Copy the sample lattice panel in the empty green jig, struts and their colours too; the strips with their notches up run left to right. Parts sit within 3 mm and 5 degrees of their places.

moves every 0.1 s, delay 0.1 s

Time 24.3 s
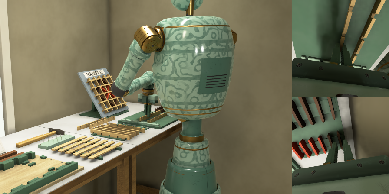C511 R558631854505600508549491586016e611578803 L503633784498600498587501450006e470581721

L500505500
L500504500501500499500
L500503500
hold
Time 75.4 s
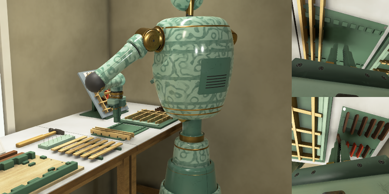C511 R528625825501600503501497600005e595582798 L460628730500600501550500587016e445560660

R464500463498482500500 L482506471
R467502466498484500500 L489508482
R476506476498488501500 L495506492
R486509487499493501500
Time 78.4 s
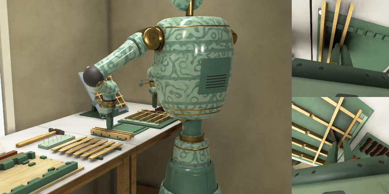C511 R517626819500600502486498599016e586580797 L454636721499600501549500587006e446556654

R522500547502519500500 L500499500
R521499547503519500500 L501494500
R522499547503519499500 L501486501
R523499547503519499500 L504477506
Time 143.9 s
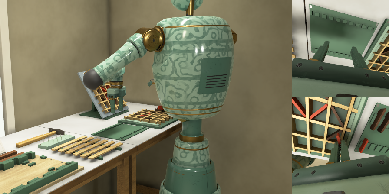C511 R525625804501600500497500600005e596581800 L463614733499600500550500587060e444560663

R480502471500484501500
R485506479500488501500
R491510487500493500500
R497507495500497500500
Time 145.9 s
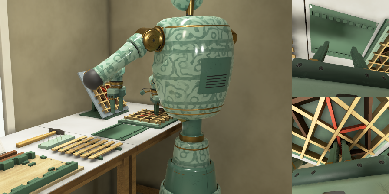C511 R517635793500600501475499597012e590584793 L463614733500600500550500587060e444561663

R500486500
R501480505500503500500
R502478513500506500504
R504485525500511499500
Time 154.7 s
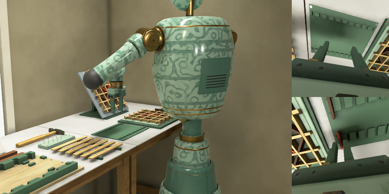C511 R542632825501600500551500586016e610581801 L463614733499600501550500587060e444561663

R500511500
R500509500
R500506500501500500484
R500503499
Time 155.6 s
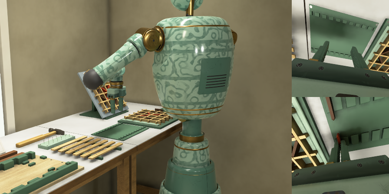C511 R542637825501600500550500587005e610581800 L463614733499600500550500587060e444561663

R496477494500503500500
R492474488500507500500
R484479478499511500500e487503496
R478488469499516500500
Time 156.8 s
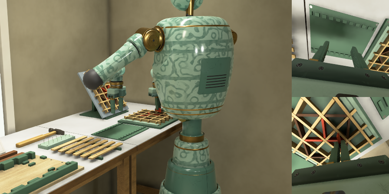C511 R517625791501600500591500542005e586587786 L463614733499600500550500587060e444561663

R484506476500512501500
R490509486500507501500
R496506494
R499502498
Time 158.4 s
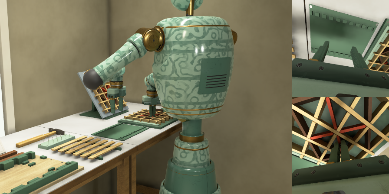C511 R511635782500600500597500526005e583588781 L463614733499600501550500587060e444560663

R500502500500500500500
hold
R500502500500500500510
R500501500500500500507
R500498500
R501491499
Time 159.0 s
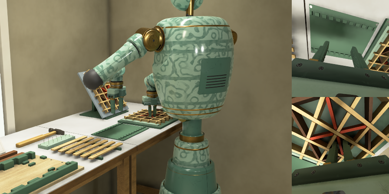C511 R511636782501600500597499526012e583588781 L463614733500600500550500587060e444561663

R501486500
R501481507500498500500
R503480515500494500504
R506487528500488500500
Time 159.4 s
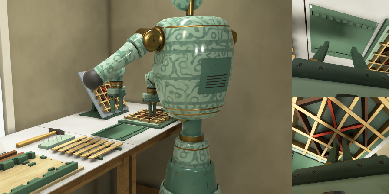C511 R511629784500600500596500528012e583587782 L463614733500600501550500587060e444560663

R508495540500484500500
R509499544500482500500
R510500545500481500500
R509499545500482500500
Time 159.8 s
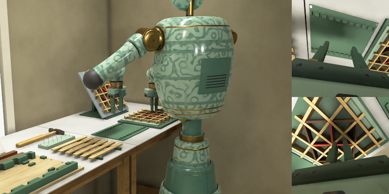C511 R515627801500600500586500551016e587583793 L463614733499600501550500587060e444560663

R509499545500482500500
R510499545500481500500
R510500545501481500500
R509502543501482500500
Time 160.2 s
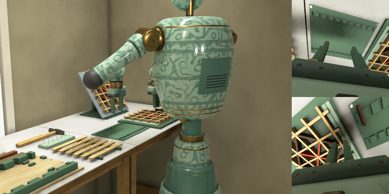C511 R519627821501600500569500573016e589577802 L463614733499600501550500587060e444560663

R508504540501484500500
R506507530500488500500
R504510518500492500500
R502508507
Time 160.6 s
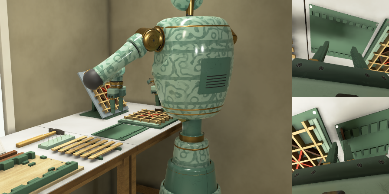C511 R522629835501600500553500585016e588573806 L463614733499600501550500587060e444560663

hold
hold
hold
R500503499
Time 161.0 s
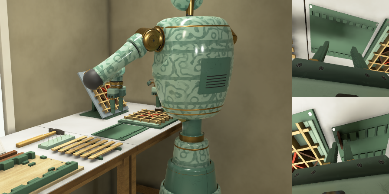C511 R522631837501600500550500586016e588573807 L463614733499600501550500587060e444561663

R501508499
R501511499
R500512500
R500509500
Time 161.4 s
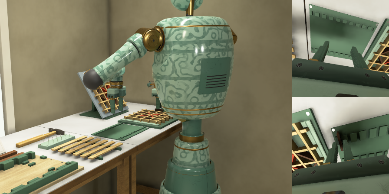C511 R522635836501600500550500586016e587574806 L463614733499600501550500587060e444561663

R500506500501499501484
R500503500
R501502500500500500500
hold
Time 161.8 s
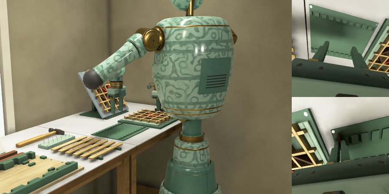C511 R522637836500600501550499587005e587574805 L463614733499600501550500587060e444560663

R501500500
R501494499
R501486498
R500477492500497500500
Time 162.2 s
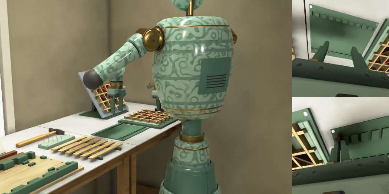C511 R522635836500600500550499587005e588574806 L463614733500600500550500587060e444561663

R500473483500494500500
R500480469500489500500
R500489456499484499500
R500495450499482499500
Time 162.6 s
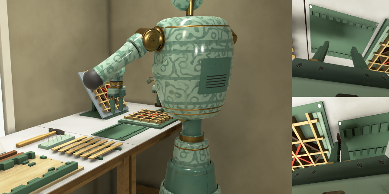C511 R522626827500600501539499592005e592576804 L463614733500600500550500587060e444561663

R500498448499481499500
R500500448499481500500
R500500448499481500500
R500500447500480500500
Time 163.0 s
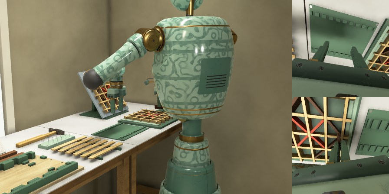C511 R522625805500600501512499599005e594581800 L463614733500600500550500587060e444561663

R500500448500481499500
R499501451499482499500e494509484
R500503455499483500500
R500507467500488500500
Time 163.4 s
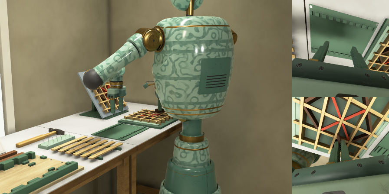C511 R522625783500600500484500599005e592584793 L463614733499600500550500587060e444560663

R500510480500493500500
R500507491
hold
hold
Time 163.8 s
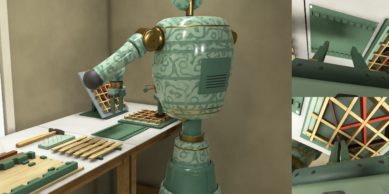C511 R522628776500600501475499597005e592586790 L463614733500600501550500587060e444560663

R500500500
hold
R500502500
R501504501
R501507501
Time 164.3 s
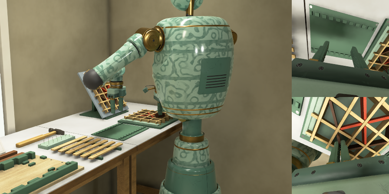C511 R522629776500600501475499597005e592586790 L463614733500600501550500587060e444560663

R500509500500499500500
R500511500
R500512500500500500500
R500509500
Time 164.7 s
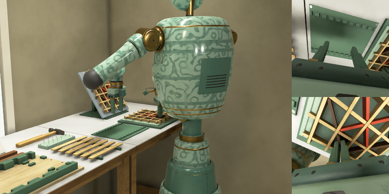C511 R522633776500600500474500597005e593586789 L463614733500600501550500587060e444560663

R500505500
R501504500
hold
hold
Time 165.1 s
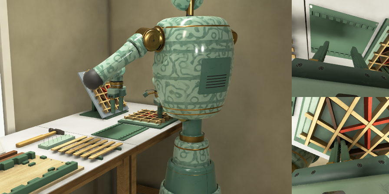C511 R522635776500600501474499597005e593587789 L463614733499600501550500587060e444560663

R501503500500500500510
R501501500500500500507
R500495500
R500486500
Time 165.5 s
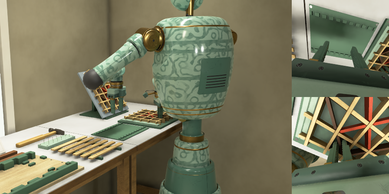C511 R522635776500600500474500597012e593587789 L463614733500600500550500587060e444561663

R501477503
R502470510
R504469522
R506472534500500499540e504486523
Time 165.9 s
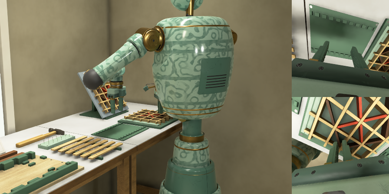C511 R523623781500600501474499597012e593583795 L463614733500600501550500587060e444560663

R508478543499500499540e508486523
R509484547499500500540e511487521
R510490547500500500540e511489517
R510492549501500500540e510490515
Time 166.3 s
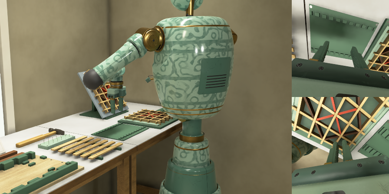C511 R526616800500600500474500597012e597578804 L463614733500600501550500587060e444560663

R509495546501500500540e508492511
R508497543500501500525
R507499533
R505500522
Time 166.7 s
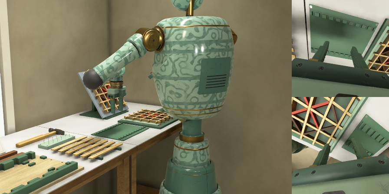C511 R530615818500600499475501597060e600575808 L463614733499600501550500587060e444560663

R502499511501500500500
hold
hold
hold
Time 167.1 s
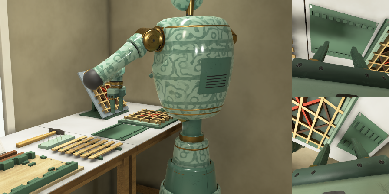C511 R530614821500600500475500597060e601574808 L463614733499600501550500587060e444561663

hold
hold
hold
hold
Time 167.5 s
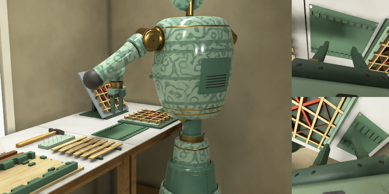C511 R530614821500600500475500597060e601574808 L463614733499600501550500587060e444561663

hold
hold
hold
hold
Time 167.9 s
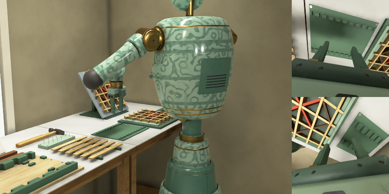C511 R530614821500600500475500597060e601574808 L463614733499600501550500587060e444561663

done
